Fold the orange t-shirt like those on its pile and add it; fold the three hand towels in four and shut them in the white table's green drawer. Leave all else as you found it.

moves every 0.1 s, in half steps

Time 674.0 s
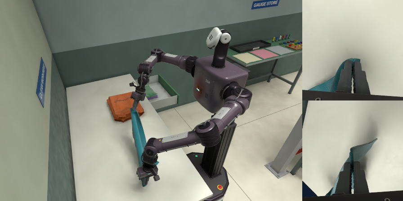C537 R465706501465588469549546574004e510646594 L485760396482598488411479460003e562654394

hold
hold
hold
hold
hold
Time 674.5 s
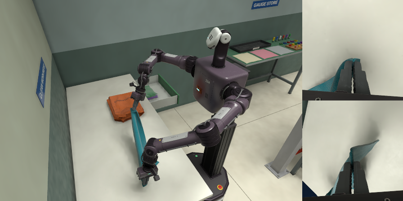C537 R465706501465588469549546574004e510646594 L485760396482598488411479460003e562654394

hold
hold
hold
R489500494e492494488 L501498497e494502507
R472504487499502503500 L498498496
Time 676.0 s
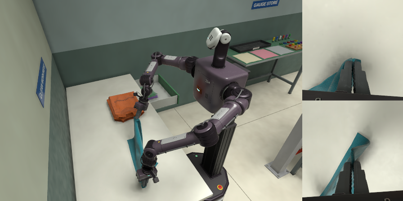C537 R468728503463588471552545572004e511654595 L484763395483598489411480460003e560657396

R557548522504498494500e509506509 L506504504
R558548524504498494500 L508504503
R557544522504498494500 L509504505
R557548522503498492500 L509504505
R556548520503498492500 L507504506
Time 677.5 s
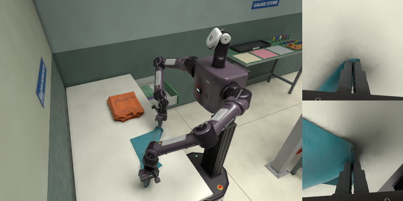C537 R511770519485598484552522582004e515665597 L487770399485598491409483462003e560660397

R508504503502500499500
hold
hold
R503498501502500499531
hold
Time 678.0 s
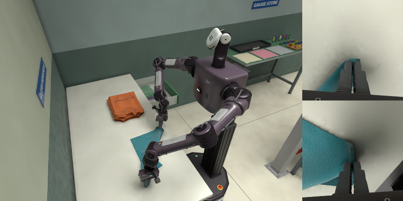C537 R512771519486598484553521583004e515665597 L487770399485599491409483462003e560660397

R502498499
hold
hold
hold
hold
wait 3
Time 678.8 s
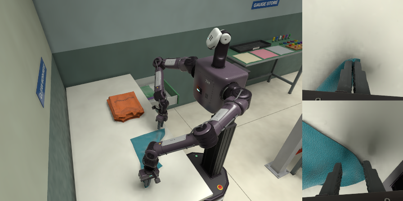C537 R512771519486598485553520583035e515665597 L487770399485599491409483462003e560660397

R501478502502494499500
R501460502504486500500
R496456500506478499500
R486460493508472498500
R465470481508470498500
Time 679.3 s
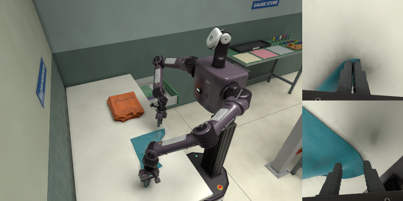C537 R510762519489599487539516591035e514662596 L487770399485599491409483462003e560660397

R446480470508470498500 L502500499
R433484461508470498500
R426484455508470498500
R426488455508468498500e462492434
R428492459506468499500e467490434
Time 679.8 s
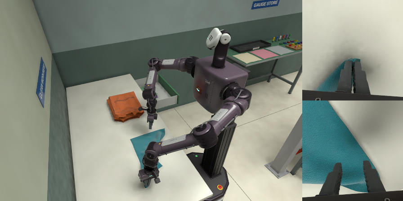C537 R491758509494600492511509599035e504660582 L487770399485599491409483462003e560660397

R431500462506468499500e471494434
R435506464506470499500e475500428
R437514465505470497500e479502428
R437520465505468497500
R437526464505468497500
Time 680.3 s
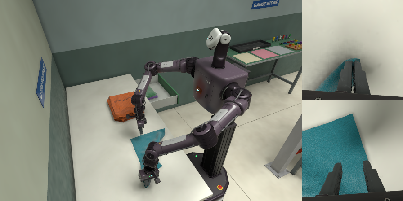C537 R472761498499600497481503598035e498660563 L487770399485599491409483462003e560660397

R439530464504470498500
R452528474504476498500
R467520482503482501500
R484508490501490502500
hold
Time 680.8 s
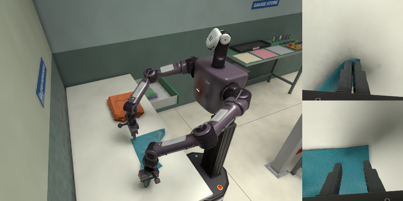C537 R460767491501600500461501592035e498663546 L487770399485599491409483462003e560660396

R502498504
hold
hold
hold
hold
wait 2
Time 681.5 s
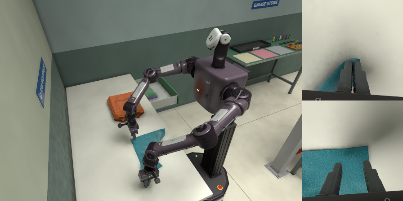C537 R460767492500600500461501592035e498663547 L487770399485599491409483462003e560660396

R500518504
R498536505
R500542504
R499538503501500502500
R501522502
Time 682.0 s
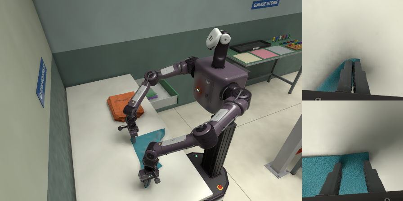C537 R459776492500600500461500592035e499668543 L487770399485599491409483462003e560660396

hold
hold
hold
hold
R503500501
R503502501
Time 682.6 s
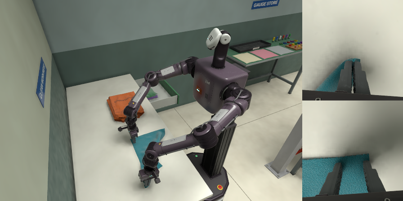C537 R459777492500600500461500592035e499668542 L487770399485599491409483462003e560660396

R504504503
R504504503
R504502503500500500497
R504502503500500500496
R504502503500500500490
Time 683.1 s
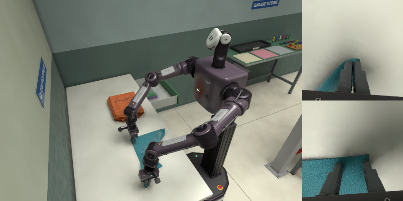C537 R459778492500600500461500592031e499669542 L487770399485599491409483462003e560660396

R504504503500500500504
hold
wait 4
R504502503500500500492
hold
hold
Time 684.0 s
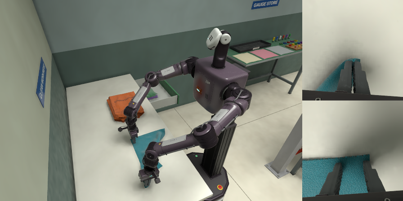C537 R459778492500600500461500592034e499669542 L487770399485599491409483462003e560660397

R505504502
hold
R504504503502500499497
hold
hold
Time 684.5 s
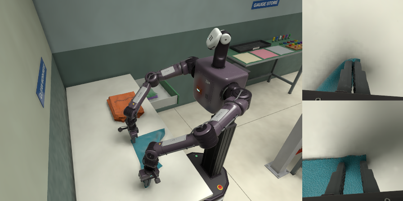C537 R459778492500600500461500592024e500669541 L487770399485599491409483462003e560660397

R504502505500500500493
R504504505
hold
hold
R504504505500502500493
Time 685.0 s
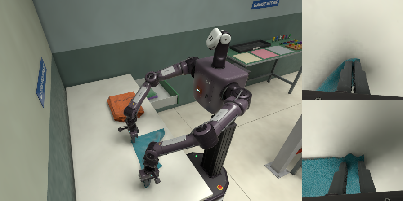C537 R459778492500600500461500592017e499669542 L487770399485599491409483462003e560660397

hold
R504504505500500500496
hold
R503504505502500499497
hold
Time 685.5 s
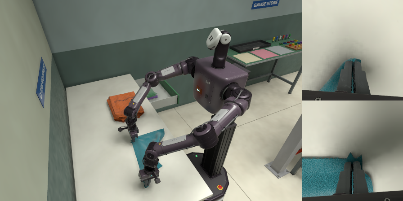C537 R459778492500600500462500592002e499669542 L487770399485599492409483462003e560660397

hold
R503506505500500500500
hold
R503504505
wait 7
R505486506500500504500 L507486501
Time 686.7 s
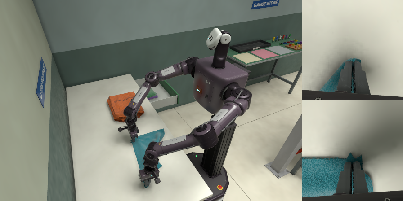C537 R459777492500600500462500592002e500669542 L487770399485599492409483462003e560660397

R507466506498500510500 L512470501498502501500
R510440502493500514500 L517452503499502503500
R511426499492500517500 L520442504500500504500
R507450501496500511500 L514460502
hold
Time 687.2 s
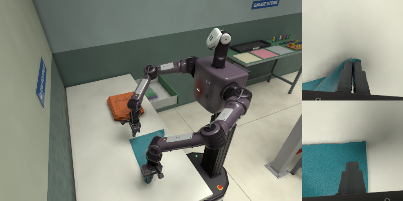C537 R461764492488599496462499592000e497661555 L491759400483598491409480462003e566654390

hold
R500500500500500500500 L500500500
hold
hold
hold
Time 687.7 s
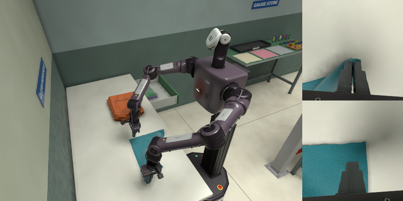C537 R461765492488599496462499592000e497661555 L490759399483598491409481462003e566654390

hold
hold
hold
hold
R497502499501500497511 L499502503
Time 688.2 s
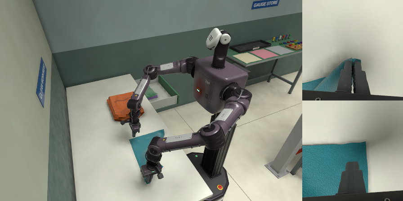C537 R461765492489599496462499592000e497661555 L490759399483598491409481462003e566654390

R495508498503500492532 L495508504
R491514495504500489500 L490512507502500499500
R490520493505500487540 L487516510504500498500
R491524495506500489500 L487516510
R494526496503500492500 L490514511502502499500
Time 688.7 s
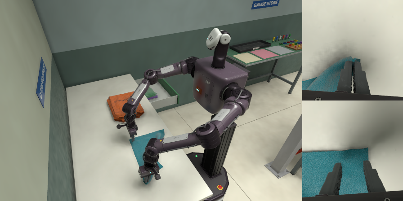C537 R457770490499600500462500592040e498665544 L487764401484598493409483462003e562657394

R499528498 L493510510
R499528498 L495510509
R500524500 L497508508
R500518500 L498506505
hold
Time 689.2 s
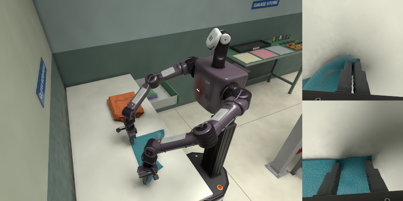C537 R457777490500600500462500592040e500669538 L485766403484599493409483462003e560659396

hold
R505498502
hold
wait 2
L502498504
R504498503
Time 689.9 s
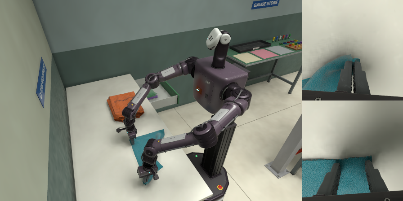C537 R457777490500600500462500592040e500669538 L485766403484599493409483462003e560659397

hold
hold
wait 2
R504500503
R504502503
R504502503
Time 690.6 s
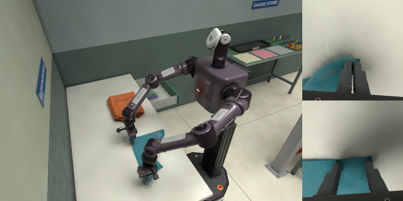C537 R457778490500600500462500592040e500670538 L485766403484599493409483462003e560659397

R504502503
hold
R504504503
hold
R504502503
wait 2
R504502503500500500493
hold
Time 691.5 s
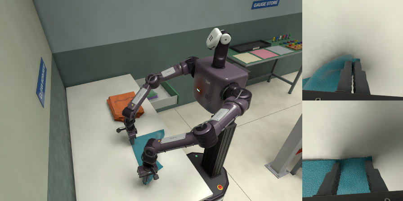C537 R457778490500600500462500592040e500670538 L485766403484599493409483462003e560659397

R504504503500500500493
hold
R504504503500500500497
hold
hold
hold
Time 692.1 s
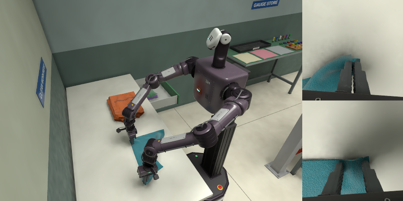C537 R457778490500600500462500592030e500670537 L485766403484599493409483462003e560659397

R504502503500500500494
hold
R504504505
hold
R504504505502500499492
hold
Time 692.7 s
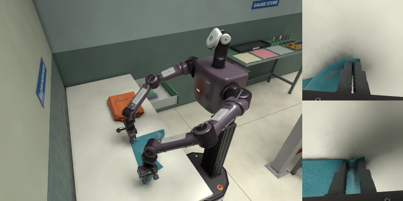C537 R457778490500600500461500592017e501670537 L485766403484599493409483462003e560659397

hold
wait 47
R504504503500500500493
hold
hold
hold
